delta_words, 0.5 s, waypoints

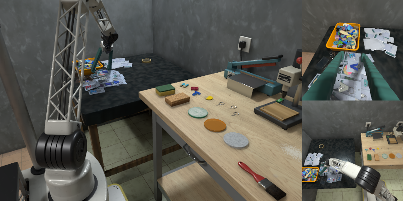R -423 618 1717, -34 78 52, 89 9 45, 100. Camera 1421, -1 47 88, 100 2 0

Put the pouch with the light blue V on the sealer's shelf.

R right 4 up 2 near 8 tipaway 0 close 1
